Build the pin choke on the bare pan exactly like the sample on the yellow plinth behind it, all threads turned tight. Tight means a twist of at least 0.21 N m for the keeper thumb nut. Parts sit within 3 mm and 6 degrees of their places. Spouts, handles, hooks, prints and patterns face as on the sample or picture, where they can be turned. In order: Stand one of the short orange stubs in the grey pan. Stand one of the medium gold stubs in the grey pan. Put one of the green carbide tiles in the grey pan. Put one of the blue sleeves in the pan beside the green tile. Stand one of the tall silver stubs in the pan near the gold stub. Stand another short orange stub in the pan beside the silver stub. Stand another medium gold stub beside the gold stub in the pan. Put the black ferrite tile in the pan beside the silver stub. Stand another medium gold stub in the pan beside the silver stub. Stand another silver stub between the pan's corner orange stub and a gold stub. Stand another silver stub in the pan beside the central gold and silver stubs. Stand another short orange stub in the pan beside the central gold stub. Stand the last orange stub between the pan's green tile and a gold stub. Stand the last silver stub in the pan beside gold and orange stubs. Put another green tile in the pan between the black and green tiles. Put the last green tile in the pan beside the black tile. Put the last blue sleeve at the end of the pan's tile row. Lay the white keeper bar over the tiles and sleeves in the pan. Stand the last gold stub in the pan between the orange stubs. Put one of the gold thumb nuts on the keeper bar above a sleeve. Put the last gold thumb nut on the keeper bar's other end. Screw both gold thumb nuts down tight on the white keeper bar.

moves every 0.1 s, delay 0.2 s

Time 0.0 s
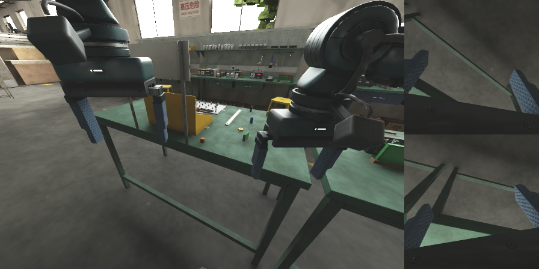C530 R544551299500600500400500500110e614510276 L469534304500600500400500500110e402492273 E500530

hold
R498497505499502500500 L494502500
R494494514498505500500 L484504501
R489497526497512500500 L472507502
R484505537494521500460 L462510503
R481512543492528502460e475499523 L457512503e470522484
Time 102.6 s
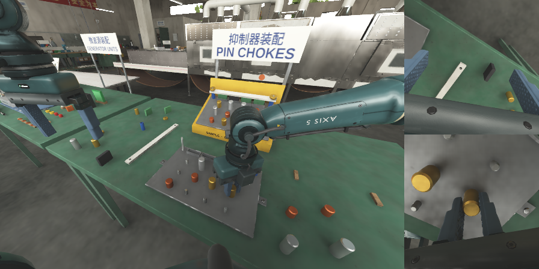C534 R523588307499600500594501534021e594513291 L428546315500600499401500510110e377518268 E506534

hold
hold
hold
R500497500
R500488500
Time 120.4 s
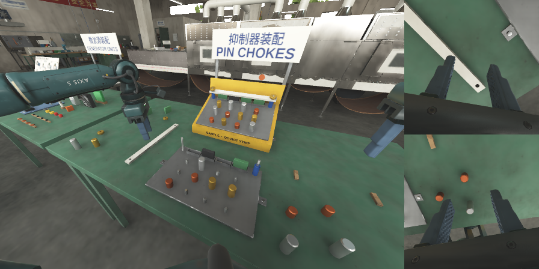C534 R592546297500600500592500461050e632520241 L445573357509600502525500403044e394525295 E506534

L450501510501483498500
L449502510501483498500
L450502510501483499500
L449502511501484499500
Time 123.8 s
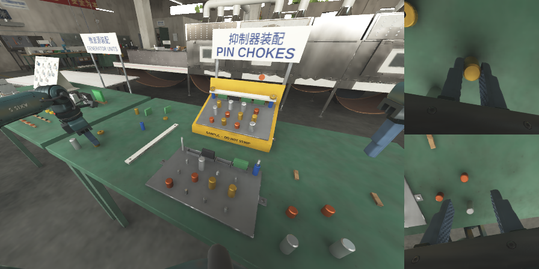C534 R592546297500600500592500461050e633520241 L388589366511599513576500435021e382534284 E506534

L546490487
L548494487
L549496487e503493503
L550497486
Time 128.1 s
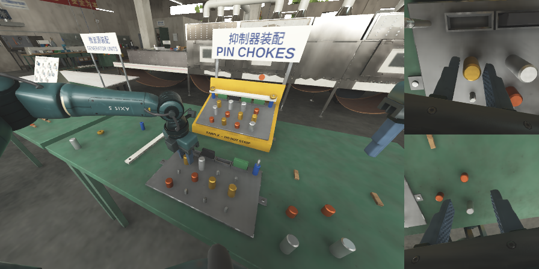C534 R592546297500600500592500461050e632520241 L488588339512598513576499435032e412522307 E506534

L471475505500497500500
L457481508500495500500e470496480
L450490510500494500512e466501477
L447496510500494500500e468506477
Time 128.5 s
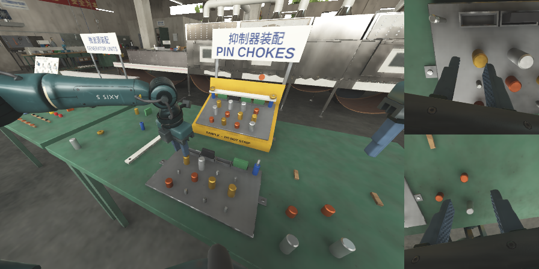C534 R592546297500600500592500461050e632520241 L477577342511598514579500438032e404519301 E506534

L446498511500494501500
L446498511500493501500
L446498511500492500500
L446498510500492500500
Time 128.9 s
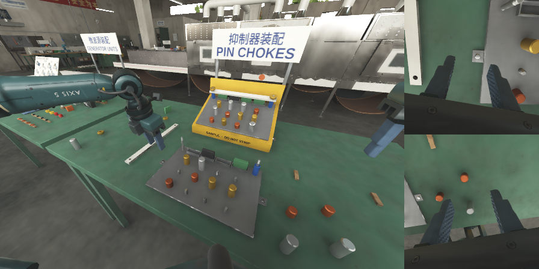C534 R592546297500600500592500461050e632520241 L456576345510598514583500445044e390523291 E506534

L446498510500492501500
L446498511500492501500e486506482
L447498511500492500500e488505483
L446498511500492500500e490506486
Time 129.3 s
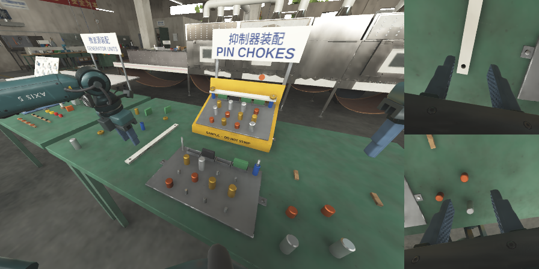C534 R592546297500600500592500461050e632520241 L432575350508598515590500456044e382527281 E506534

L446499511500492501500e492506488
L447499511500493501500e494505490
L447498510500493500500e496504494
L446498511500493500500e498502496
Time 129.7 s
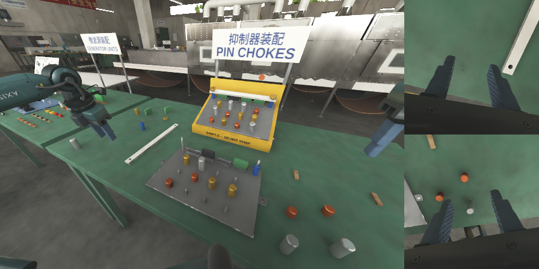C534 R592546297500600500592500461050e632520241 L408575354506599516594500467044e378530276 E506534

L446499511501493501500e500500501
L448500511500494501500
L450502510500494500500
L460507508
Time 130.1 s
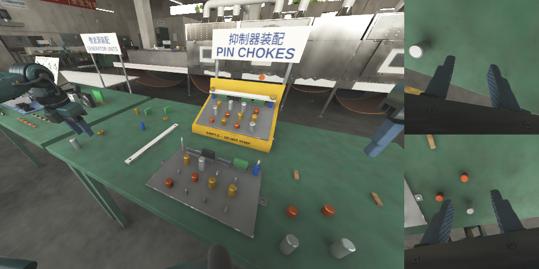C534 R592546297500600500592500461050e632520241 L381574359504599517597500478044e378530277 E506534

L475511506501498501500
L488510504
L496505502
hold
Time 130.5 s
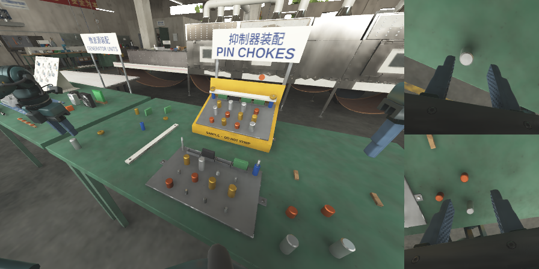C534 R592546297500600500592500461050e632520241 L369578362503598517598500482044e380531279 E506534

hold
hold
L500501500500500500492
L500508499
L501516499499500499500
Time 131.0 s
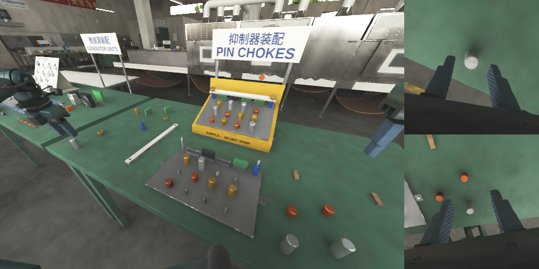C534 R592546297500600500592500461050e632520241 L368579362503598517598500482044e380532279 E506534

L501520500
L500520500
L500516500
L500511500
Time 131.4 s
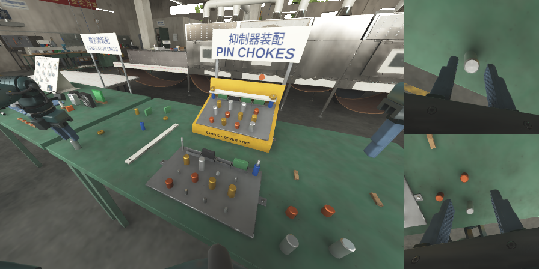C534 R592546297500600500592500461050e632520241 L368585362504599516598499482036e379534279 E506534

hold
L500501500
L500500500500500500464
hold
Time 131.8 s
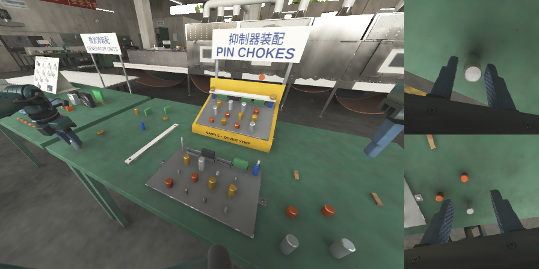C534 R592546297500600500592500461050e632520241 L368589362504599516598499482036e379535279 E506534

hold
hold
hold
hold
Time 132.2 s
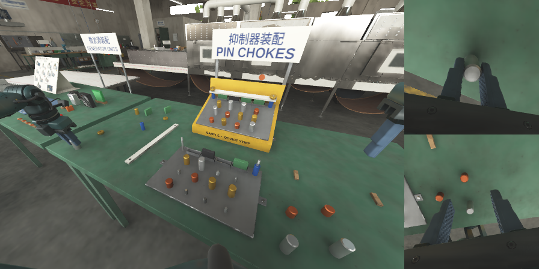C534 R592546297500600500592500461050e632520241 L368589362504599516598499482021e379535279 E506534

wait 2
L505491499
L513482496
L527482491
L539487487
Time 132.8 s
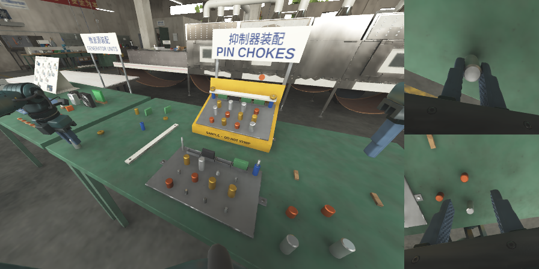C534 R592546297500600500592500461050e633520241 L371586361504599517598500482021e378534278 E506534

L545492486
L549495485500500500500e496497490
L550497484e498497495
L550498484e500497499
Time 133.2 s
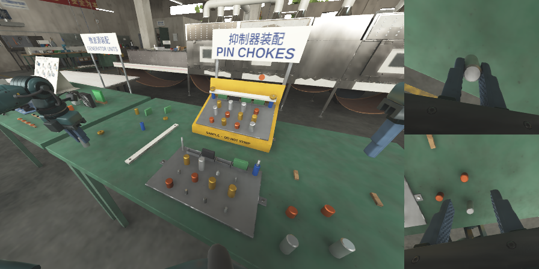C534 R592546297500600500592500461050e632520241 L390581355503598517598500482021e376533273 E506534

L549498484
L549497485
L550497485
L550498485
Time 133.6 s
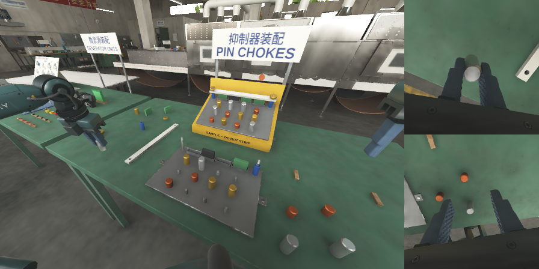C534 R592546297500600500592500461050e632520241 L412580348503598517598500482021e376532273 E506534

L549498485e509488513
L550497485e512488517
L549497485500500500500e514489519
L549498485e518486521
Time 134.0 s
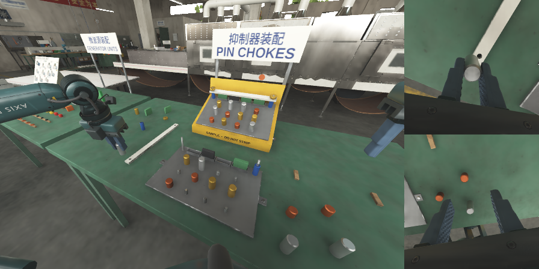C534 R592546297500600500592500461050e632520241 L435579342504598517598500482021e380528280 E506534

L549497485
L549497485
L550498485
L549499486
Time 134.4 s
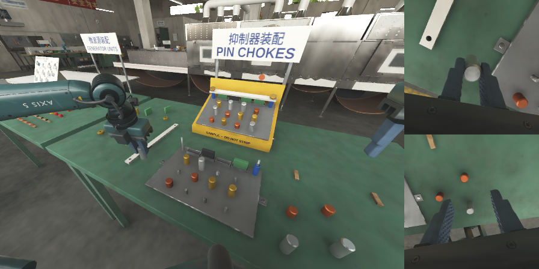C534 R592546297500600500592500461050e632520241 L457578335503598517598500482021e390522290 E506534

L547500485
L543503486e533488520
L531508491
L518511495
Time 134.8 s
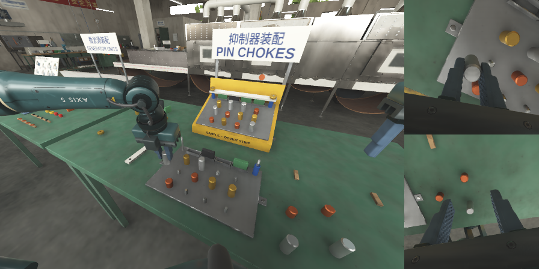C534 R592546297500600500592500461050e632520241 L477578329503599517598500482021e404516300 E506534

L507508498
hold
L500500500
hold
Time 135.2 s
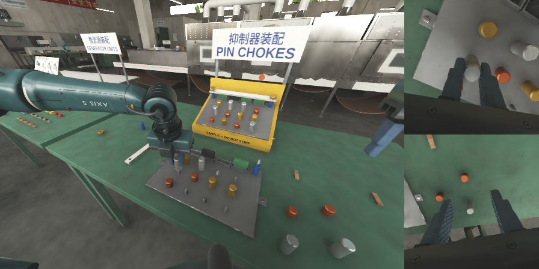C534 R592546297500600500592500461050e632520241 L482581328504598517598499482021e408516303 E506534

hold
L500502500
L500504500
L500505500
L499505500
L500505500
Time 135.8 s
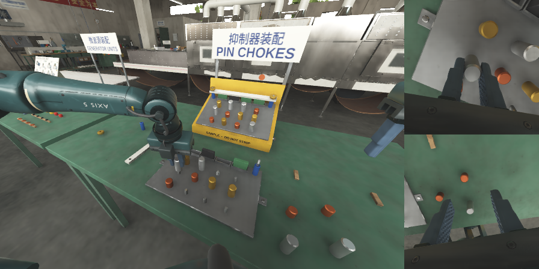C534 R592546297500600500592500461050e632520241 L482583328504598517598499482021e408517303 E506534

L500506500
L500506500
L500505500
L500505500
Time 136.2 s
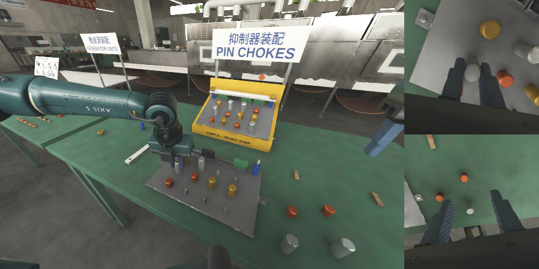C534 R592546297500600500592500461050e632520241 L482585328504599517598499482021e408518303 E506534

L500505499
hold
hold
R497498509500499500500 L500500500500500500511
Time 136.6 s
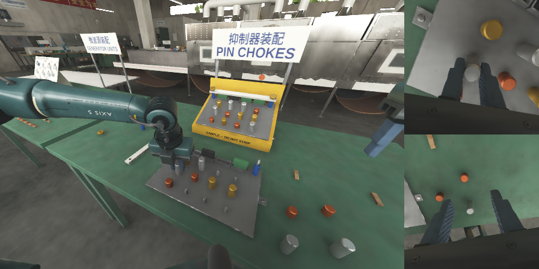C534 R592546297500600500592500461050e632520241 L482587327504598517598499482021e408519304 E506534

R494497518501497499500 L500498500
R490506528503492499500e492488516 L500488501
R488516536505488499494 L498475500
R487522539507486498500 L486466497499498500500
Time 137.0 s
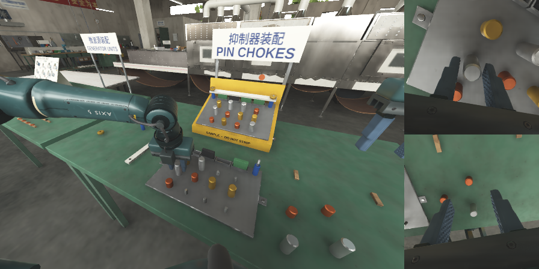C534 R590546305501600502594500467050e630517246 L482585327504598517598499482032e408518303 E506534

R486525539507485498500 L472462494498495501519
R486526535507485499500 L462465492497492501500e471491474
R488526532507487500500 L456470490496491501500e468496470
R492524523505490500500 L452472488495490501500e467502469
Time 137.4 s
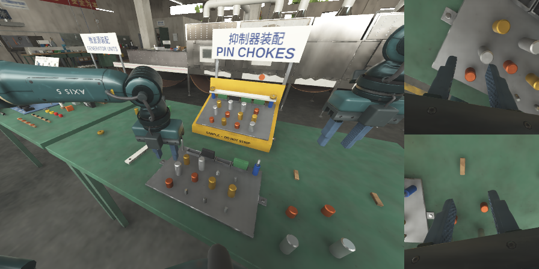C534 R584557321502599511599500488044e627516256 L472569325502599515599499489049e399514295 E506534

R495518513503494500500 L451474488495489501500e470506470
R498510505502497500500 L451474489495489501500e473508470
L451474489495489500500e477511472
R500500500 L453475489495490500500e480511474
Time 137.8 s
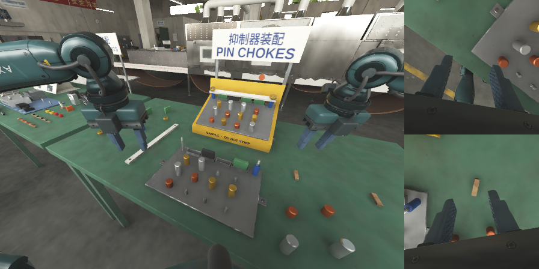C534 R581565328500599517600500498044e626518259 L448556319500600507600499507051e386516281 E506534

L455477490495491501500e484509477
L464482492496493501500
L475489495498496501500
L486495498499498501500
